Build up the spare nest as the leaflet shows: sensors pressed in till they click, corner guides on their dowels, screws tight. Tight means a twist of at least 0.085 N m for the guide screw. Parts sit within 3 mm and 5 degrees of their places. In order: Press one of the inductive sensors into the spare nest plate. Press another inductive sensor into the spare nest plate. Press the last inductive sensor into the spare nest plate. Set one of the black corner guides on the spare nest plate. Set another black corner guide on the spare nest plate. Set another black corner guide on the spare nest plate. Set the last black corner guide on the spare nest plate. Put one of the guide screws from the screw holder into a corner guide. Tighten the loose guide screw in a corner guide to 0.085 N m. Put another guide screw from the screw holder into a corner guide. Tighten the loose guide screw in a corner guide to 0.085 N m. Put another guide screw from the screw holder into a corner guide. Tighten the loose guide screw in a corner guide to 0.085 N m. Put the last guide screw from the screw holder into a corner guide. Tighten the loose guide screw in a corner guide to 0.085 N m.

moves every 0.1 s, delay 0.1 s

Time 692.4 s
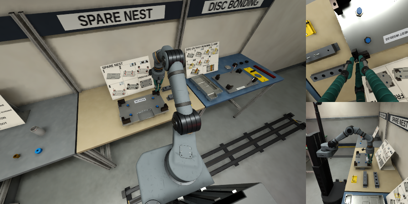C551 R515670421500600501436501423019e527572369 E483552

R500500500500446500500
R500500500500446500500
R500500500500446500500
R501500500500446499500
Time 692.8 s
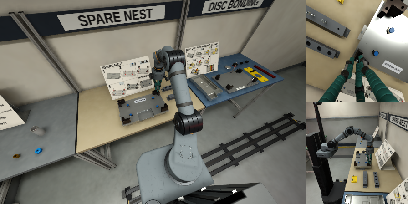C551 R515670421500600501514501401019e528572369 E483552

R500500500500449499500
R499500500500469500500
R500500500500489500500
hold
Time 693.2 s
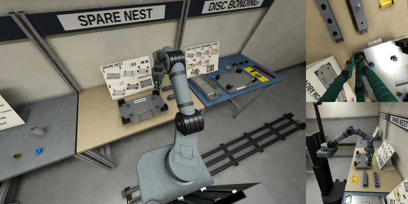C551 R515670421500600500573500431019e528573369 E483552

hold
R500500500500505500481
R500500500500512500500e503503500
R500500500500529500500
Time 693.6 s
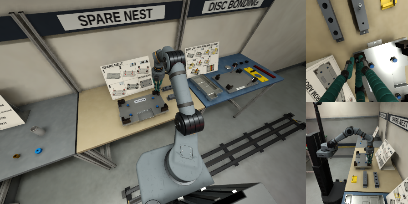C551 R515670421501600501572500431019e528573369 E483552

R501500500500546500500
R500500500500553500500
R500500500500554500500
R500500500500554500500
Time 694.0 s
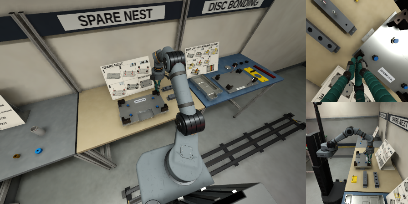C551 R515670421501600500521500402009e529574369 E483552

R500500500500554501500
R500500500500555501500
R500500500500554500500
R500500500500554500500
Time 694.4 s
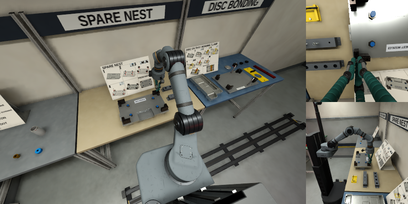C551 R515670421500600500442500419009e528573369 E483552

R500500500500554500500
R500500500500554500500
R500500500500554500500
R500500500500554500500
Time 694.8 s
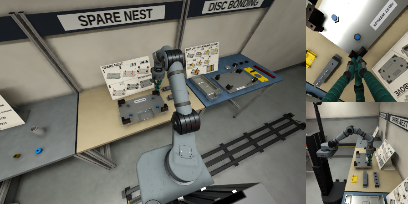C551 R515671421501600500401501487009e526572369 E483552

R500500500500554500500
R500500500500554500500
R500500500500554500500
R500500500500554500500
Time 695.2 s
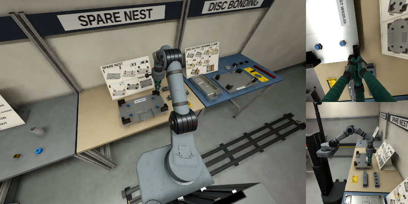C551 R515671421501600500423500564009e525571369 E483552

R500500500500552500500
R500500500500539500500
R500500500500525500500
R500500500500519500500
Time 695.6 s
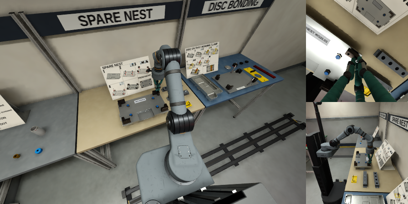C551 R515671421500600500480500598009e524571369 E483552

R500500500500518500500
R500500500500518500500e502501500
R500500500500518500500
R500500500500517500500
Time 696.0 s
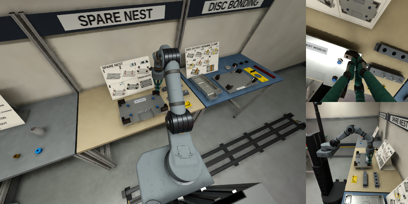C551 R515670421500600500514500599009e524570369 E483552

R500500500500517500500
R500500500500518500500
R500500500500518500500
R500500500500518500500
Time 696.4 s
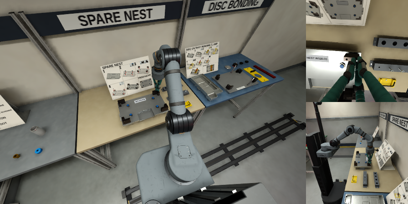C551 R515670421500600500540500592009e523570369 E483552

R500500500500518500500
R500500500500517500500
R500500500500517500500
R500500500500518500500
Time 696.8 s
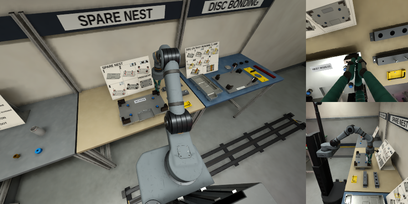C551 R515670421500600500563500577009e522570369 E483552

R500500500500518500500
R500500500500518500500
R500500500500520500500
R500500500500533500500
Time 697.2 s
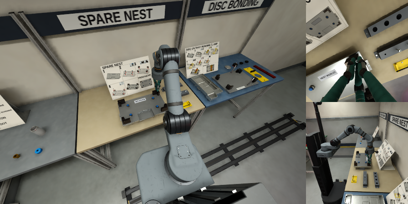C551 R515670421500600500582500557009e522570369 E483552

R500500500500543500500
R500500500500529500500
R500500500500510500500
hold
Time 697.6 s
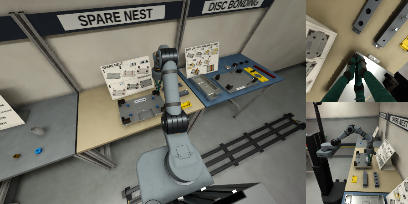C551 R515670421500600501599500512009e521570368 E483552

hold
R500500500500496500515
R500500500500488500510
R500500500500471500500
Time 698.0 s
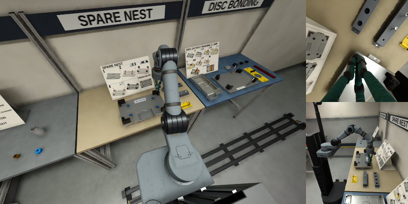C551 R515670421500600501599500512009e521570368 E483552

R500500500500454500500
R500500500500447500500
R500500500500446500500
R500500500500446500500
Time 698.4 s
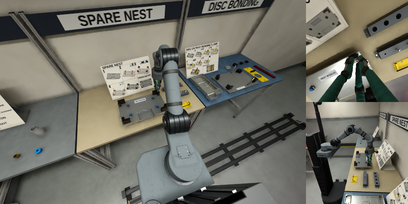C551 R515670421500600500574499567019e522570369 E483552

R500499500500446500500
R500499500500446500500
R500500500500446500500
R500500500500446500500
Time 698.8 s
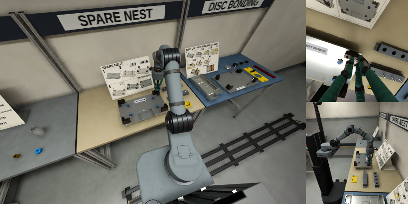C551 R515670421501600500501500600019e523570369 E483552

R500500500500446500500
R500500500500446500500
R500500500499446500500
R500500500499446500500e508505501
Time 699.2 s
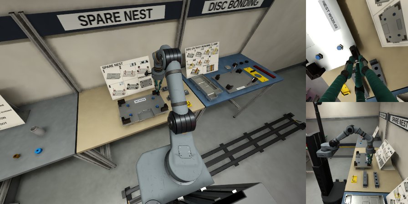C551 R515670421501600501427500569019e524570369 E483552

R500500500500446501500
R501500500500446501500
R500500500500446500500
R499500500500445500500
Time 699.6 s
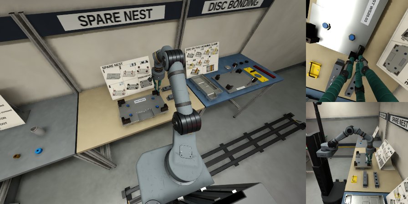C551 R515670421501600501400501504019e527572369 E483552

R500500500499446500500
R501500500499446500500
R500500500500445500500
R500500500500446500500
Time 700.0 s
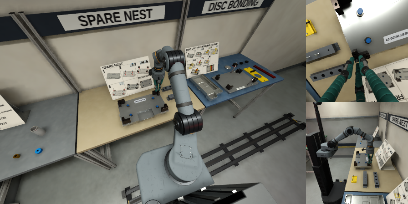C551 R515670421501600500437500422019e527573369 E483552

R500500500500446500500
R500500500500446500500
R500500500500446500500
R500500499500446500500
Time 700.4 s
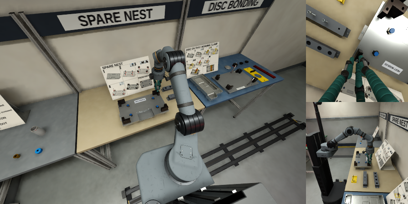C551 R515670421500600500515500401019e528573369 E483552

R500500499500450500500
R500500500500469500500
R500500501500489500500
hold
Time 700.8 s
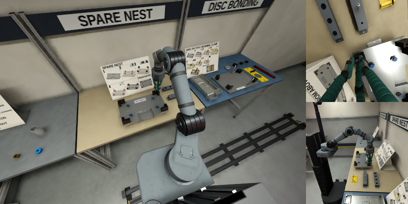C551 R515670421500600500573500432019e529574369 E483552

R500500500
R500500500500501500482
R500500500500504500500
R500500500500512500500
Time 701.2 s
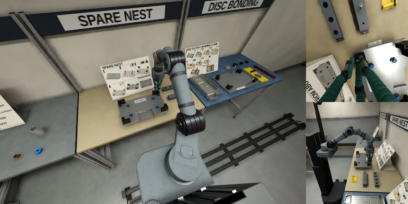C551 R515670421500600500574500433017e529574369 E483552

R500500500500529500500
R500500500500545500500
R500500500500553500500
R500500500500555500500
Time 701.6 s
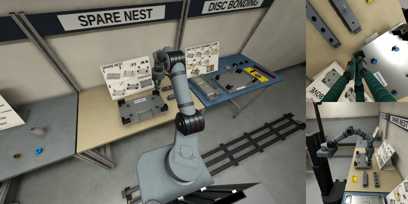C551 R515670421500600501541500409009e528573369 E483552

R500500500500555500500
R500500500500554500500
R500500500500554500500e501501500
R500500500500554500500
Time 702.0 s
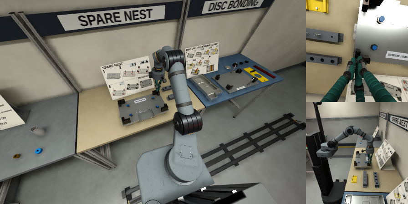C551 R515671421501600501461501408009e527572369 E483552

R500500500500555501500
R500500500500555501500
R500500500500554500500
R500500500500554500500
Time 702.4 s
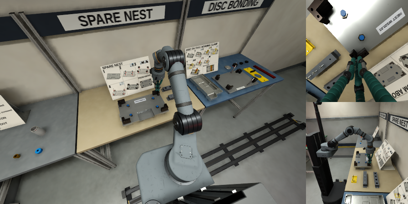C551 R515671421500600500406501467009e527572369 E483552

R500500500500554500500
R500500500500554500500
R500500500500554500500
R500500500500555500500
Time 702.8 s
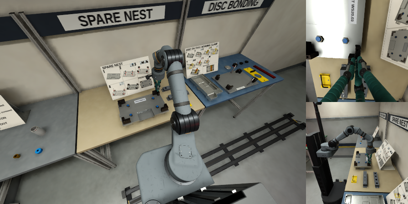C551 R515671421501600500412500547009e526571369 E483552

R500500500500555500500
R500500500500552500500
R500500500500539500500
R500500500500525500500
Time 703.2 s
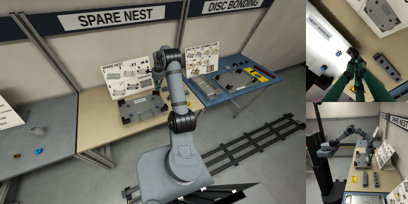C551 R515671421501600500473500596009e524571369 E483552

R500500500500519500500
R500500500500518500500
R500500500500518500500
R500500500500518500500
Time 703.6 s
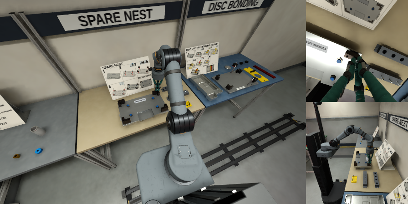C551 R515671421501600500507500600009e523571369 E483552

R500500500500518500500
R500500500500518500500
R500500500500517500500
R500500500500517500500
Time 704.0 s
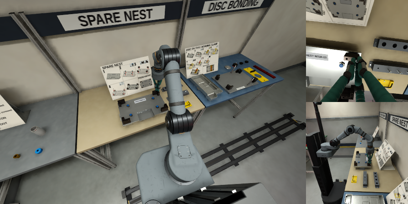C551 R515671421501600500535500594009e523570369 E483552

R500500500500518500500
R500500500500518500500
R500500500500518500500
R500500500500518500500
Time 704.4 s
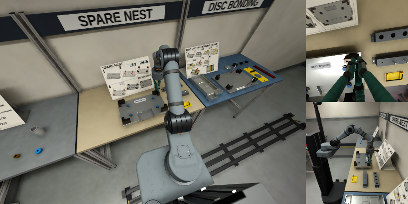C551 R515671421501600500559499581009e522570369 E483552

R500500500500517500500
R500500500500517500500
R500500500500518500500
R500500500500521500500
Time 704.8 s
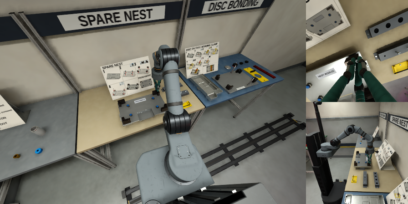C551 R515671421501600500578499562009e522570369 E483552

R500500500500533500500
R500500500500543500500
R500500500500530500500
hold
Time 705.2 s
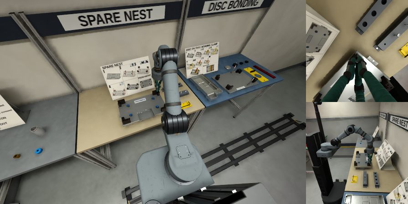C551 R515671421501600500596499527009e520570369 E483552

R500500500500501500500
R500500500500500500500
R500500500500499500514
R500500500500496500510
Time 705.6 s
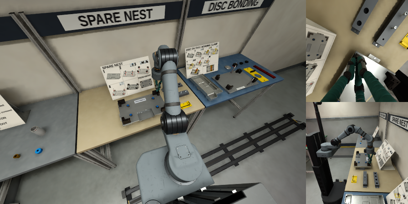C551 R515671421501600500600499510009e520570369 E483552

R500500500500489500500
R500500500500471500500
R500500500500454500500e507500501
R500500500500447500500
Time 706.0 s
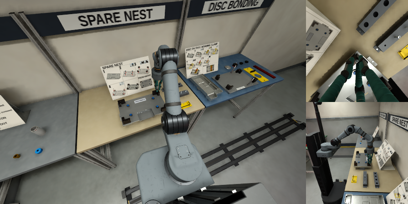C551 R515671421501600500595499532019e521570369 E483552

R501500500500446500500
R500499500500446500500
R499499500500446500500
R500500500500446501500
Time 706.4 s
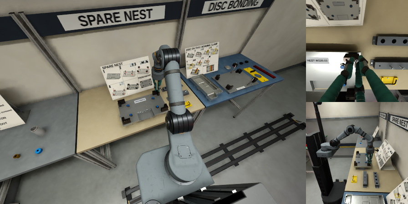C551 R515671421501600500532499595019e523570369 E483552

R501500500500446501500
R500500500500446500500
R499500500500446500500
R500500500499446500500
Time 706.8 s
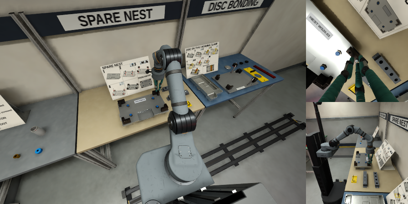C551 R515671421501600501453500588019e524571369 E483552

R500500500499446500500
R500501500500446500500
R500500500500445500500
R500500500500446500500
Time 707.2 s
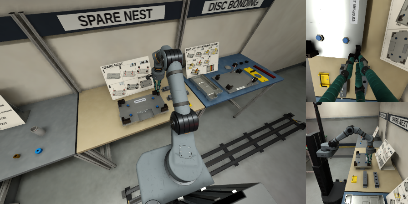C551 R515671421501600500403501525019e525571369 E483552

R500500500500446501500
R500500500500446500500
R500500500500446500500
R500500499499446500500
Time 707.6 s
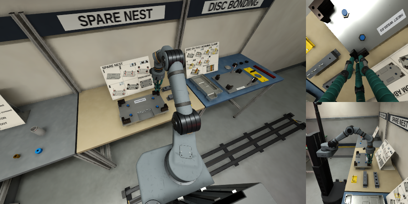C551 R515671421501600501416501446019e526572369 E483552

R500500500499446500500
R500500500500446500500
R501500500500445500500
R500500500500445500500e504504499
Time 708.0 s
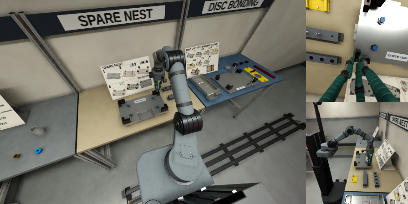C551 R515671421500600500483500402019e528573369 E483552

R500500500500446500500
R500500500500446500500
R500500500500450500500
R500500500500469500500
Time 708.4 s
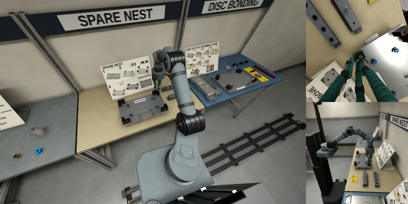C551 R515670421500600500560500420019e529574369 E483552

R500500500500489500500
hold
hold
R500500500500505500481
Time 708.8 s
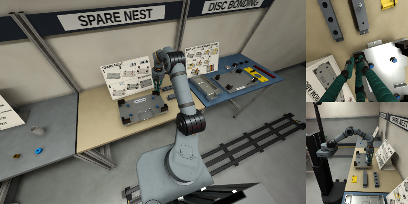C551 R515670421500600500574500433019e529574369 E483552

R500500500500512500500
R500500500500529500500
R500500500500546500500
R500500500500553500500
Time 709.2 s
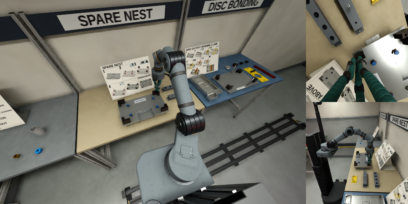C551 R515670421500600500549500413010e529574369 E483552

R500500500500554500500
R500500500500554500500
R500500500500554500500
R500500500500555500500
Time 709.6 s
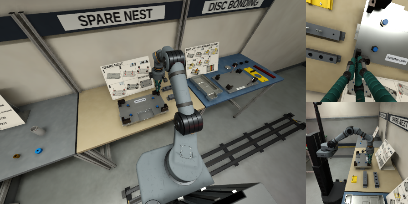C551 R515671421501600501480501402009e528573369 E483552

R500500500500555500500
R500499500500554501500e501500500
R500499500500554501500
R500499500500554500500
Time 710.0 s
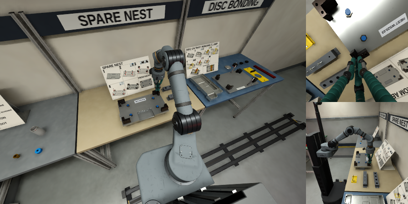C551 R515670421501600500409501458009e527572369 E483552

R500499500500554500500
R500500500500554500500
R500500500500555500500
R500499500500554500500
